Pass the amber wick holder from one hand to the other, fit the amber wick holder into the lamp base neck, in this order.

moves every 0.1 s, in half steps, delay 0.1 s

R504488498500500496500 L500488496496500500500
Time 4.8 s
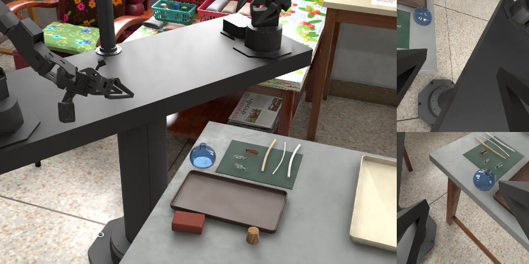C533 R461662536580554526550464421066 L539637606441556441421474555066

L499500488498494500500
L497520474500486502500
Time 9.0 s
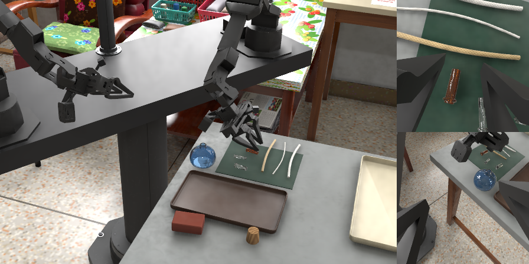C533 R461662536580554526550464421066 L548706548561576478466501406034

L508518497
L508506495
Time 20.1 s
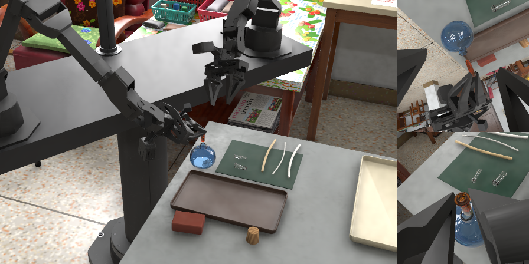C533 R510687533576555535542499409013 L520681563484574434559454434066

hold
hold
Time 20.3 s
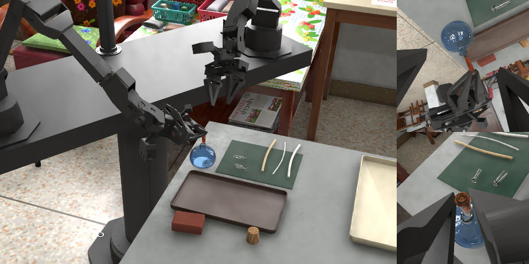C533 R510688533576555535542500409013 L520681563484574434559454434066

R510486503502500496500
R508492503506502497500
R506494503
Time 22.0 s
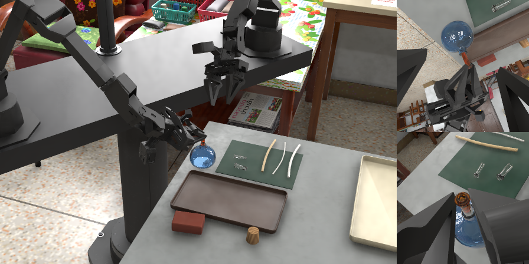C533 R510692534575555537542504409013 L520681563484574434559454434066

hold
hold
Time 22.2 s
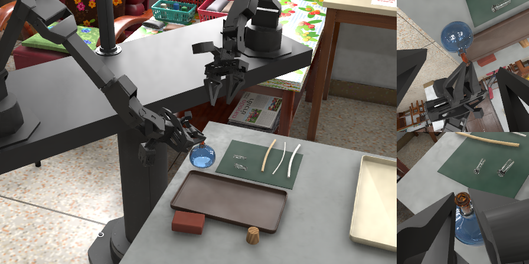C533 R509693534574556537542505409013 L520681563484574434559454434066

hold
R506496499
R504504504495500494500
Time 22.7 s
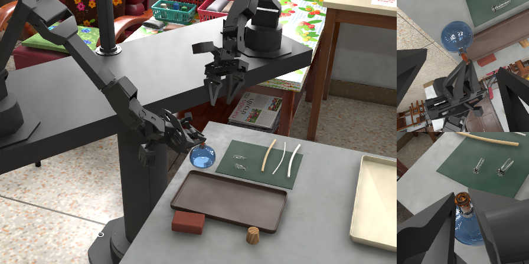C533 R510694533575555536542503409013 L520681563484574434559454434066

R503510508
R505504506497500494500
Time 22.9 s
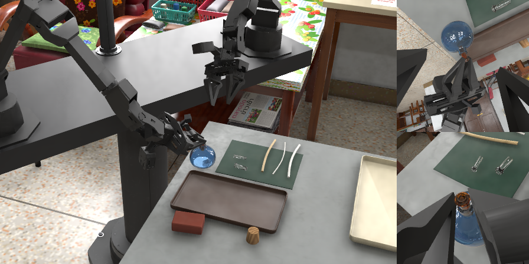C533 R510696534575555535542501409013 L520681563484574434559454434066

R505498506498500496500
hold
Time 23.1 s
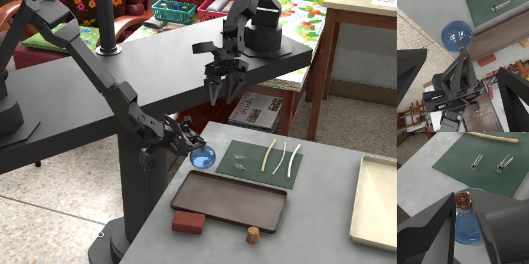C533 R510697534576555535541500409013 L520681563484574434559454434066

R503496506
hold
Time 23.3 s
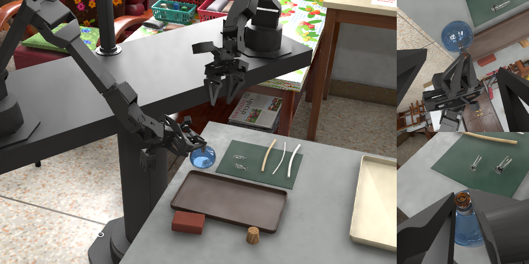C533 R510697534577554534541500409013 L520681563484574434559454434066

R510476497499500494500
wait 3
R510478497499500494523
hold
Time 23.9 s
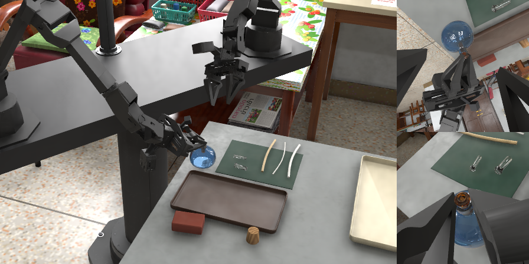C533 R510697534577554534541500409016 L520681563484574434559454434066

hold
hold
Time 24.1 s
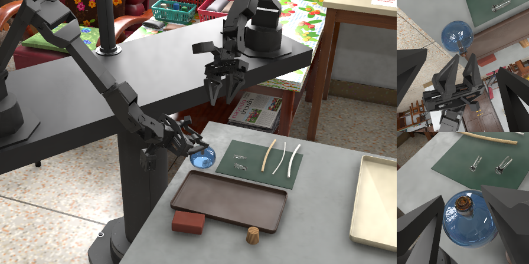C533 R510697534577554534541500409036 L520681563484574434559454434066

R508476497
R501462494500498496500
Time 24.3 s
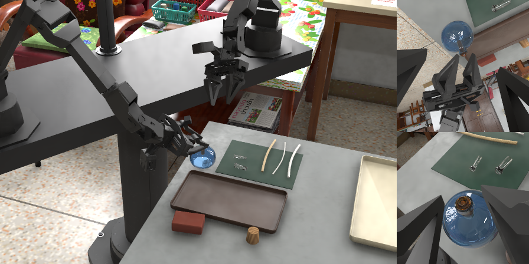C533 R510697534577554534541500409036 L520681563484574434559454434066

R491442489499498494530
R473408477
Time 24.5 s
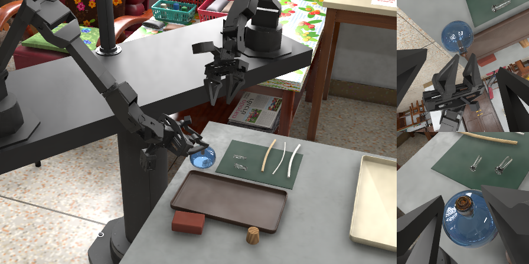C533 R509697534576555535542501409036 L520681563484574434559454434066

R458374464
R445368459
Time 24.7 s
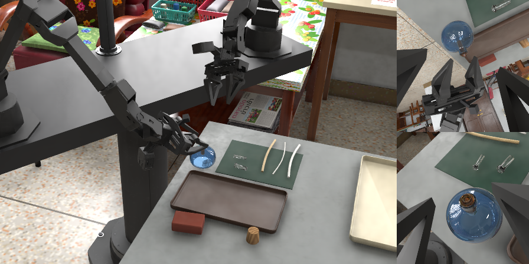C533 R507692533576555536542501409066 L520681563484574434559454434066

R442378462
R449404471497502494500
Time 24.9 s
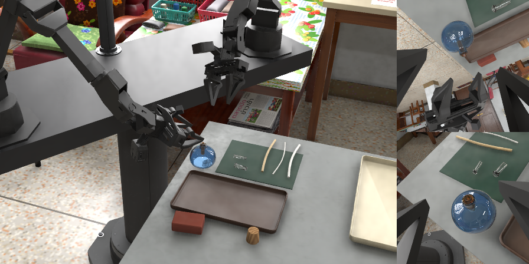C533 R503683530576554535542501409066 L520681563484574434559454434066

R460426480497502494500
R475446489
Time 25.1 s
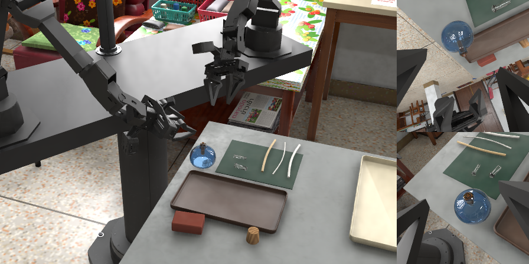C533 R498678528576554535541500409066 L520681563484574434559454434066

hold
hold
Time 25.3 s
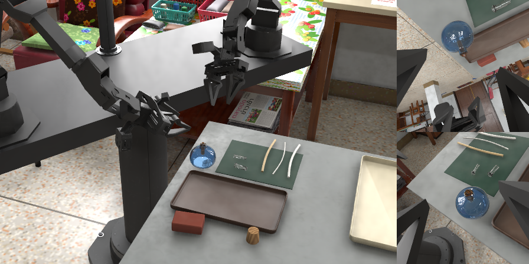C533 R496676527577554535541500409066 L520681563484574434559454434066

hold
R502472496
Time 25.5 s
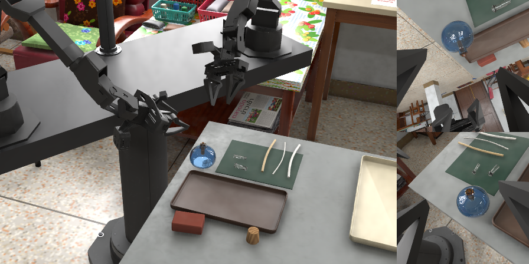C533 R496675527576554535542500409066 L520681563484574434559454434066

hold
hold
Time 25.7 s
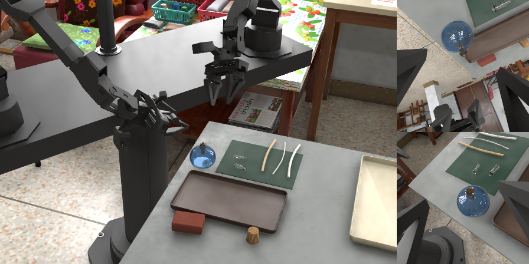C533 R496675527576554535542500409066 L520681563484574434559454434066

hold
hold
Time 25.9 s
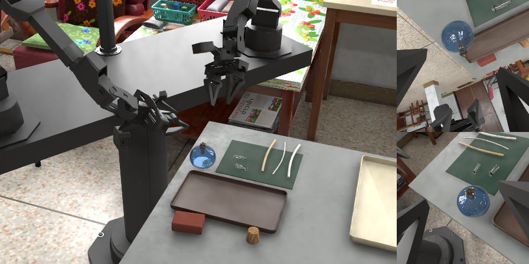C533 R496675527576554535542500409066 L520681563484574434559454434066

hold
hold
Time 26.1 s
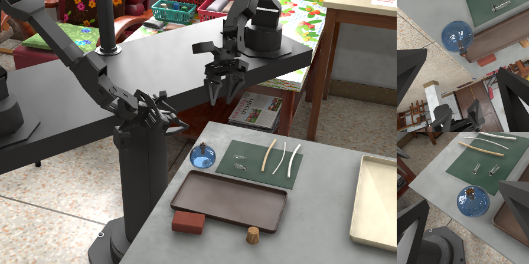C533 R496675527576554535542500409066 L520681563484574434559454434066

hold
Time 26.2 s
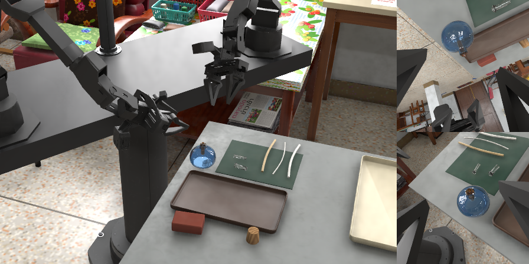C533 R496675527576554535542500409066 L520681563484574434559454434066

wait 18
R504472496
done
